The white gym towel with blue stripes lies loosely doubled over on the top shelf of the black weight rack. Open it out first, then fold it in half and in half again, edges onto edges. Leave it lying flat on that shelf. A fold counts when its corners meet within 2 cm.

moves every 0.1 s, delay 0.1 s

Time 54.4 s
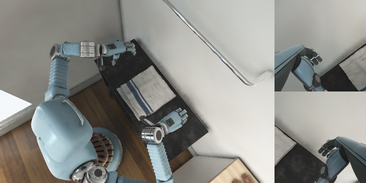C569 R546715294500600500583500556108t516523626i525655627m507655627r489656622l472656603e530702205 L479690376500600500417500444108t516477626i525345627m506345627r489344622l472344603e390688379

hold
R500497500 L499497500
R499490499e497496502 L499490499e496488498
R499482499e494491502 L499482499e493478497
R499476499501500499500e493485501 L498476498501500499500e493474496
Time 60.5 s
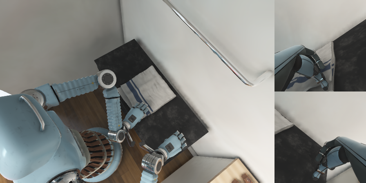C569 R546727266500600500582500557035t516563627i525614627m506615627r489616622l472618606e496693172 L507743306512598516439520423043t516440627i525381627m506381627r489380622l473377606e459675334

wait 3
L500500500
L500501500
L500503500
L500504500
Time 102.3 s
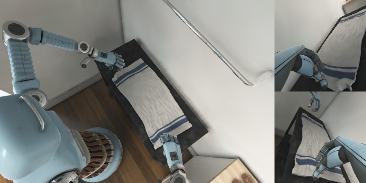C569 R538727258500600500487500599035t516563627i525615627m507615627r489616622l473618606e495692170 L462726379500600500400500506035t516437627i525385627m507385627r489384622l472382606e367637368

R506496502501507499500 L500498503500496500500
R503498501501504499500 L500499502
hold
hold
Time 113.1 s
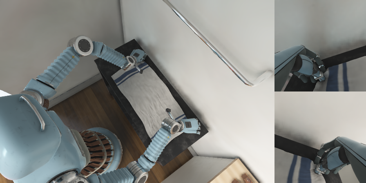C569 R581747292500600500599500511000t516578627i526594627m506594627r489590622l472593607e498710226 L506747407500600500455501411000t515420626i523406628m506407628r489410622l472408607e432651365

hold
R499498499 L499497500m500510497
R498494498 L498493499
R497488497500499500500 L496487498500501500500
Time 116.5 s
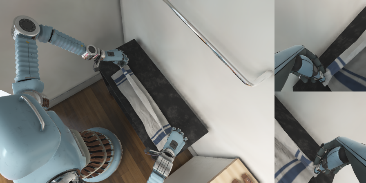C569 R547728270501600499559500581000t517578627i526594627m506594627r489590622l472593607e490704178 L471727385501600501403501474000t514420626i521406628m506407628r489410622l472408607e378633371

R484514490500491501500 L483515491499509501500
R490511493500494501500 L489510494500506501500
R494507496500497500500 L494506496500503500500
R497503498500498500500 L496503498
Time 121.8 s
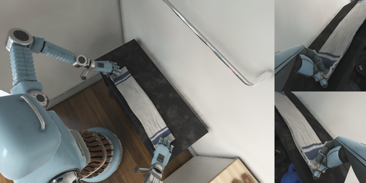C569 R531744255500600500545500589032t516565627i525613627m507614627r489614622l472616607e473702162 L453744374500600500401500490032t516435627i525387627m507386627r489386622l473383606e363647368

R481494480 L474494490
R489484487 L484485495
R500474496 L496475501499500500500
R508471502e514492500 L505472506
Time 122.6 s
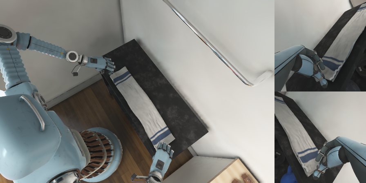C569 R529730250500600500545500589032t516565627i525613627m507614627r489614622l472616607e472694154 L447730374500600500401500490032t516435627i525387627m507386627r489386622l473383606e355635362

R511495506 L510495508500500500500
R512494507 L511494508e509498505
R514494508e509500504 L512494509e512496505
R512494507e513500508 L513493509e511497505
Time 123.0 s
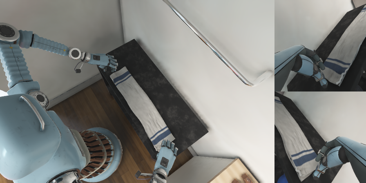C569 R535727253500600500545500589032t516565627i525613627m507614627r489614622l472616607e478694157 L452727378501600499400501490032t516435627i525387627m507386627r489386622l473383606e358635364

R508496505 L508495507
R505498502 L504498503
hold
R500499500 L500499500
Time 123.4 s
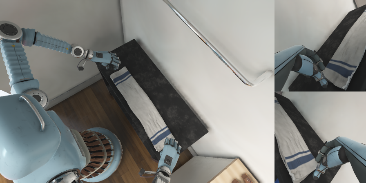C569 R538726255500600500545500589032t516565627i525613627m507614627r489614622l472616607e482693160 L456726380500600499400500490032t516435627i525387627m507386627r489386622l473383606e361634365

hold
hold
R501499497 L504499495500502500500t500505501i500495500m500495500r500495500l500495500
R504497493 L510498488500505500500
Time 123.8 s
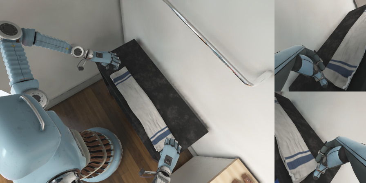C569 R538725255500600501545500589032t516565627i525613627m507614627r489614622l472616607e482693160 L456726380500600499400500490032t516435627i525387627m507386627r489386622l473383606e361634366

R508495487 L519497477501509500500r500496500
R510493482 L526496468501512500500t500502500
R512492479 L531494464500514500500
R512491478 L532494463500515501500e526507510
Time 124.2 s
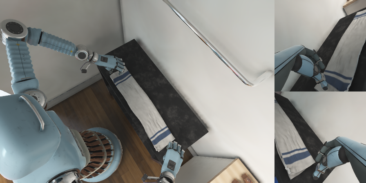C569 R542723249500600501545500589032t516565627i525613627m507614627r489614622l472616607e481690157 L465724370501600500400501505042t516440627i525382627m507382627r489381622l473379606e367634368

R512491478 L531495462500515501500e528507509
R512491478499500499500 L531495461500514500500
R512492478 L532495461500515499500
R512492479 L531495461500515499500
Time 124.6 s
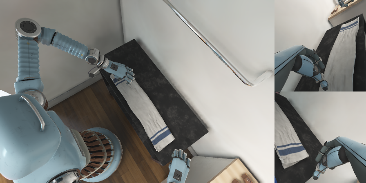C569 R547719239501600500545500589032t516565627i525613627m507614627r489614622l472616607e480686154 L479722353499600500404499528042t516440627i525382627m507382627r489381622l473379606e380637372

R511493481 L530497461500513500500
R510493483 L531498461500513500500
R509494484 L530499461500513499500
R508494486 L529500460500512499500
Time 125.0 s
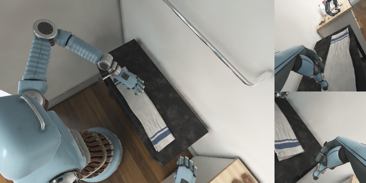C569 R552716231501600500545500589032t516565627i525613627m507614627r489614622l472616607e480684152 L493721336499600501412499548042t516440627i525382627m507382627r489381622l473379606e396640374

R506495488 L529501460500511500500
R506496490 L529503460500510500500
R505497492 L528504460499509499500
R504497493 L527505460499509499500
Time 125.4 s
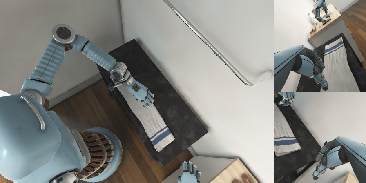C569 R555714226501600500545500589032t516565627i525613627m507614627r489614622l472616607e480683152 L506722319499600501421499561042t516440627i525382627m507382627r489381622l473379606e415644372

R502497495 L526506459500508499500
R502498496 L526507459500508499500
L526509460500507499500
L525510460500506499500
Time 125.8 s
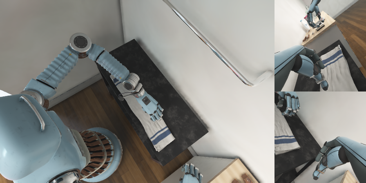C569 R556713224500600500545500589032t516565627i525613627m507614627r489614622l472616607e480682152 L519725301499600500430499571042t516440627i525382627m507382627r489381622l473379606e433649365

L525510459500506499500
L525510459500506499500
L525510461500506499500
L524510463500506499500
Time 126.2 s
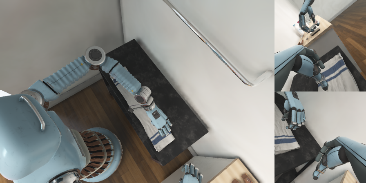C569 R556713224501600500545500589032t516565627i525613627m507614627r489614622l472616607e480682152 L530730283500600500437499578042t516440627i525382627m507382627r489381622l473379606e449656353

L520508468500504499500
L516506474500503499500
L511504483500502499500
L506503491500501500500
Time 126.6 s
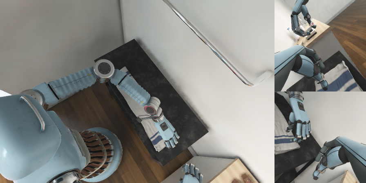C569 R556713224501600500545500589032t516565627i525613627m507614627r489614622l472616607e480682152 L539733269500600500442499582042t516440627i525382627m507382627r489381622l473379606e459663340

L503501497
L501500499
L499500500500500499500
hold
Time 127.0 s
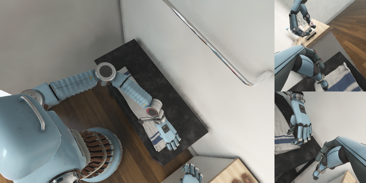C569 R556713224501600500545500589032t516565627i525613627m507614627r489614622l472616607e480682152 L540734268499600501443499582042t516440627i525382627m507382627r489381622l473379606e461665337

hold
L501502500
L501506499
L501511498
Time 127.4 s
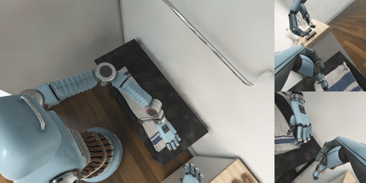C569 R556713224501600500545500589032t516565627i525613627m507614627r489614622l472616607e480682152 L540735268500600501443499582042t516440627i525382627m507382627r489381622l473379606e461665337

L502515497499500500500
L502517497
L502517498
L501515499
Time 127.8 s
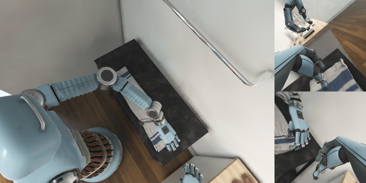C569 R556713224501600500545500589032t516565627i525613627m507614627r489614622l472616607e480682152 L541741267500600500443500582042t516440627i525382627m507382627r489381622l473379606e461671334

L500512500
L499508500
L500505501
hold
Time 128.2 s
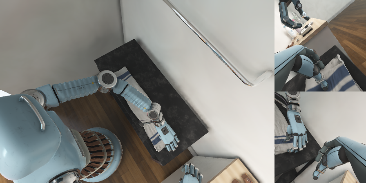C569 R556713224501600500545500589032t516565627i525613627m507614627r489614622l472616607e480682152 L541746266500600500443500582042t516440627i525382627m507382627r489381622l473379606e461675331

hold
Lt500495499i500505500m500505500r500505500l500505500
L499501500
Lt500495499i500505500m500505500r500505500l500505500
Lt500495500i500505500m500505500r500505500l500505500
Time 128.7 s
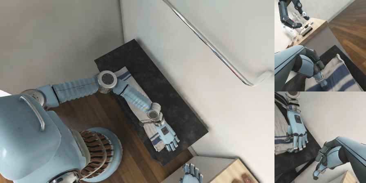C569 R556713224501600500545500589032t516565627i525613627m507614627r489614622l472616607e480682152 L541746266500600500443500582035t516436627i525385627m507385627r489385622l472382606e461675331

Lt500495501i500505500m500505500r500505500l500505500
Lt500495500i500505500m500505500r500505500l500505500
Lt500494499i500505500m500505500r500505500l500505500
Li500505500m500505500r500505500l500505500
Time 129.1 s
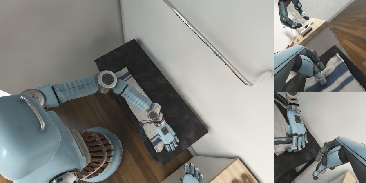C569 R556713224501600500545500589032t516565627i525613627m507614627r489614622l472616607e480682152 L541746266500600500443500582023t516431627i525391627m507391627r489390622l472388606e461675331

Li500505500m500505500r500505500l500505500
Lt500498500i500505500m500505500r500505500l500505500
Li500505500m500505500r500505500l500505500
Li500505500m500505500r500505500l500505500
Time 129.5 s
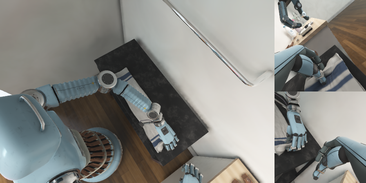C569 R556713224501600500545500589032t516565627i525613627m507614627r489614622l472616607e480682152 L541746266500600500443500582013t516426627i525396627m507397627r489396622l472394606e460675331

Lt500504501i500505500m500505500r500505500l500505500
Li500505500m500505500r500505500l500505500
Li500505500m500505500r500505500l500505500
Li500505500m500505500r500505500l500505500
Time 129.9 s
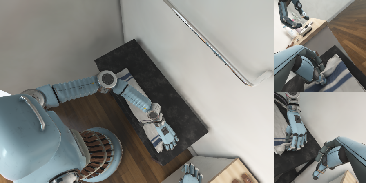C569 R556713224501600500545500589032t516565627i525613627m507614627r489614622l472616607e480682152 L541746266500600500443500582011t516429628i525402627m507401627r489402622l472400606e461675331

Li500505500m500505500r500505500l500505500
Li500506500m500506500r500505500
Li500504500m500502500r500503500
Lt501491496i498505498m499503498
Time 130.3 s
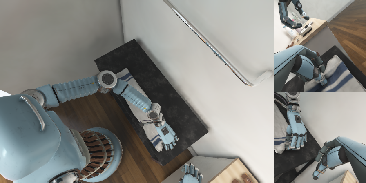C569 R556713224501600500545500589032t516565627i525613627m507614627r489614622l472616607e480682152 L541746266500600500443500582008t516431628i525407628m507406628r489408622l472406606e461675331

R500500500 Lt502483492i497508496m499505497
Lt502478489i497512495m499507497
hold
R499499500 Lt502485494
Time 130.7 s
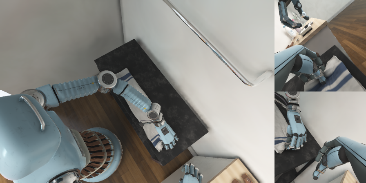C569 R556713224500600500545500589032t516565627i525613627m507614627r489614622l472616607e480682152 L541746266500600500443500582001t516424624i525407627m506406627r489410622l472407606e461675331

Li495512495
hold
R500500500
Li497514495
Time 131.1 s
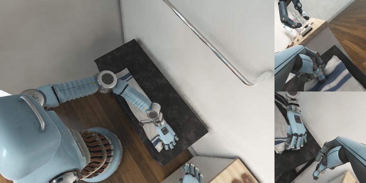C569 R556713224501600500545500589032t516565627i525613627m507614627r489614622l472616607e480682151 L541746266500600500443500582000t516421623i525406628m506405627r489410622l472407606e460675331

Lt502489495
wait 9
L499498502
L498494503
L497488505
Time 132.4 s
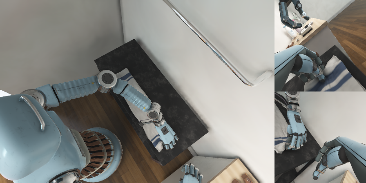C569 R556713224500600500545500589032t516565627i525613627m507614627r489614622l472616607e480682151 L541746267500600500443500582000t516421623i524405628m506405627r489410622l472407606e460675332

L496482506
L495479508
L494479507500501500500
L495482506
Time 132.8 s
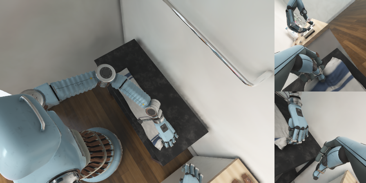C569 R556713224500600500545500589032t516565627i525613627m507614627r489614622l472616607e480682152 L539738270500600500443500582000t516421623i524405628m506405627r489410622l472407606e459669337

L496486505e497493508
L498491504e497496505
L498494502e499497503
Le500498501
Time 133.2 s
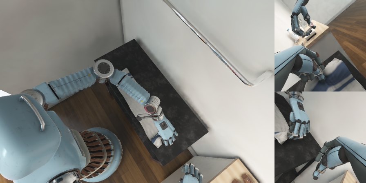C569 R556713224500600500545500589032t516565627i525613627m507614627r489614622l472616607e480682152 L538733272500600500444500583000t516421623i524405628m506405627r489410622l472407606e458665341

hold
hold
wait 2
L497495504
L494488509
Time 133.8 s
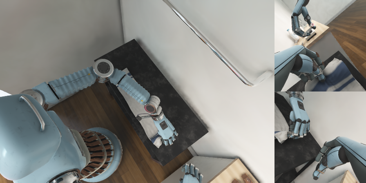C569 R556713224500600500545500589032t516565627i525613627m507614627r489614622l472616607e480682152 L537732272500600500444500583000t516421623i524405628m506405627r489410622l472407606e458665341

L490479517
L486472523
L483468527500499501500
L482466528
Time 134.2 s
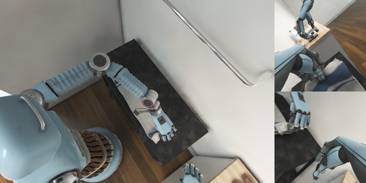C569 R556713224500600500545500589032t516565627i525613627m507614627r489614622l472616607e480682152 L533724278500600500444500583000t516421623i524405628m506405627r489410622l472407606e453658348

L482465528
L483465528
L482466528
L482466529
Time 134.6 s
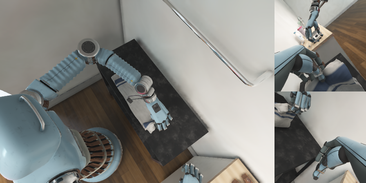C569 R556713224500600500545500589032t516565627i525613627m507614627r489614622l472616607e480682152 L525709290500600500443500582000t516421623i524405628m506405627r489410622l472407606e443649359

L482466529
L482466529500499501500
L482468530
L480472532
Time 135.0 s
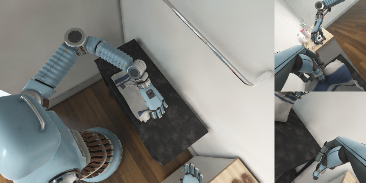C569 R556713224500600500545500589032t516565627i525613627m507614627r489614622l472616607e480682152 L518696301500600500443500582000t516421623i524405628m506405627r489410622l472407606e431641366

L478480535500500500500
L477490538
L476503539500499501500
L477513538
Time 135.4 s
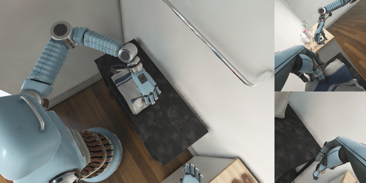C569 R556713224500600500545500589032t516565627i525613627m507614627r489614622l472616607e480682152 L508686318500600500442500581000t516421623i524405628m506405627r489410622l472407606e418638371

L478522535
L480527533
L481531531501499500500
L482533529
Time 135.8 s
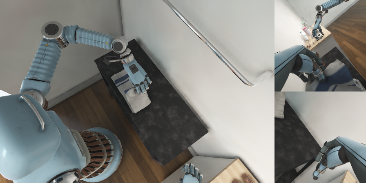C569 R556713224500600500545500589032t516565627i525613627m507614627r489614622l472616607e480682152 L498695333500600500441500581000t516421623i524405628m506405627r489410622l472407606e406643374

L483534527
L483535527
L483535528
L483534528500499501500
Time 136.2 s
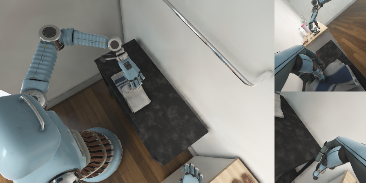C569 R556713224500600500545500589032t516565627i525613627m507614627r489614622l472616607e480682152 L490710345500600500440500580000t516421623i524405628m506405627r489410622l472407606e399649375

L483533527
L483534527
L484532526
L485530524
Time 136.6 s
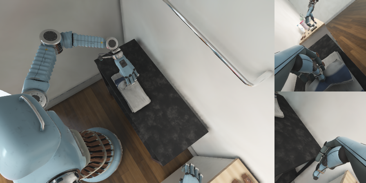C569 R556713224501600500545500589032t516565627i525613627m507614627r489614622l472616607e480682152 L483725357500600500440500580000t516421623i524405628m506405627r489410622l472407606e395657375

L487526521
L488522518
L491517514
L493513511
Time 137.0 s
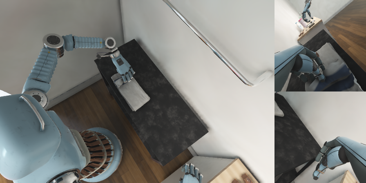C569 R556713224501600500545500589032t516565627i525613627m507614627r489614622l472616607e480682152 L477737367500600500440500580000t516421623i524405628m506405627r489410622l472407606e395663374

L495508508
L497505505
hold
hold
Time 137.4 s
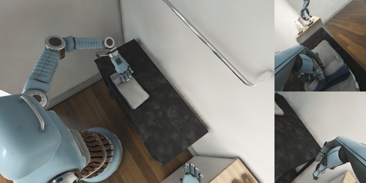C569 R556713224501600500545500589032t516565627i525613627m507614627r489614622l472616607e480682152 L474741371500600500440500580000t516421623i524405628m506405627r489410622l472407606e395665373

hold
hold
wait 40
Lt502489496i498513496m500508498r500499500
Lt501497502i499504498m500500499r500492501l500493501
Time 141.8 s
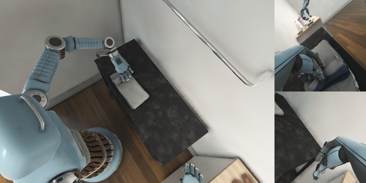C569 R556713224501600500545500589032t516565627i525613627m507614627r489614622l472616607e480682152 L474741371499600500440500580000t516421623i524405628m506405627r489410622l472407606e395665373

Lt500507504i500490500m500489500r500488501l499487502
Lt500513503i500482500m500486500r500483500l500483501
Lt500514501i500481499m500484499
Lt500512500i500488500m500490500r500489499l501489498
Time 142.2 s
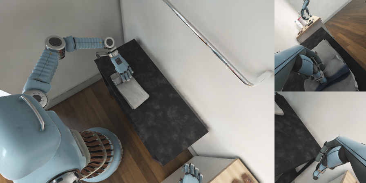C569 R556713224501600500545500589032t516565627i525613627m507614627r489614622l472616607e480682152 L474741371499600500440499580020t516430627i525393628m507393628r489395623l472392608e395665373

Lt500504500i500496500m500495500r500493499
Lt500501499i500501500m500499500
Lr500498500l500498500
Li500501500l500499500
